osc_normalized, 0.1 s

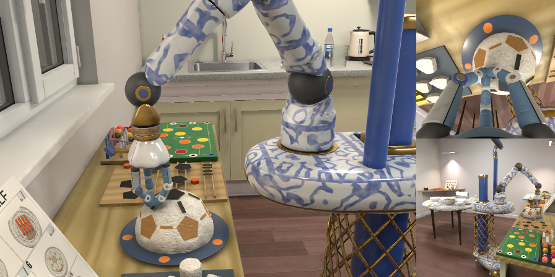R 460 200 120, -1 -1 -100, -71 -71 1, 0, tips 0 -6 147, 8 5 147, -8 5 148. Base. Camera 352 1041 536, -2 -95 -31, -100 3 -2

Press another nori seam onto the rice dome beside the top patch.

[-0.007, -0.004, -0.011, 0.000, 0.000, 0.000, 1.00, 0.000, 0.000, 0.000, 0.000, 0.000, 0.000, 0.000, 0.000, 0.000, 0.000, 0.000, 0.000]
